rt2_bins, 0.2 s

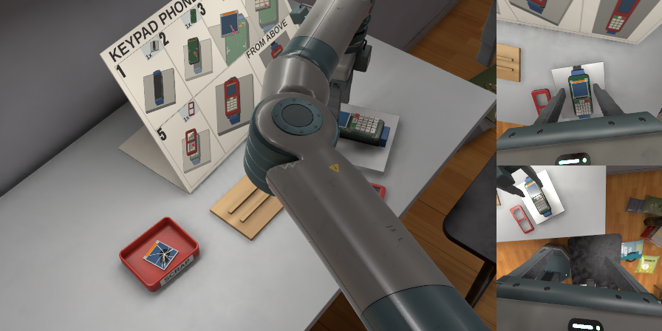R 521 -294 1040, 0 0 -100, 0 -100 0, 128. L 695 -85 868, 0 0 -100, 54 -84 0, 70. Camera 155 477 1673, 52 -34 -78, -59 -80 -5

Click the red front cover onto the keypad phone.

0 128 128 128 128 128 128 0 114 137 138 128 128 128 116
